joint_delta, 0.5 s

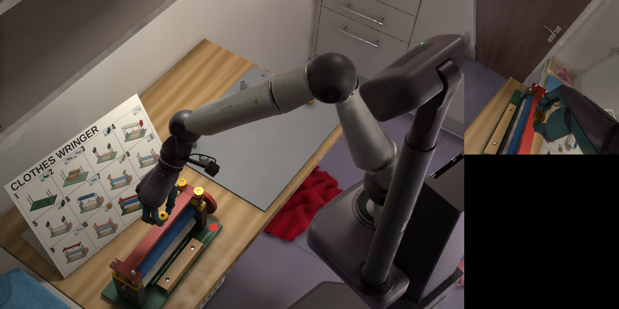R joints -43 28 0 94 -135 -45 94, 360 428 234, 0 -1 -100, -19 98 -1, 17, tips 16 30 124, 24 61 125, 7 62 125, -10 43 55, -22 42 51. Torso joints 709. Base. Camera -411 837 1534, 49 -39 -78, -62 -78 0

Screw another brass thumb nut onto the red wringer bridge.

R387608503337461481582485t502522492i498491497m499487494r500500500l501499500 B500500500
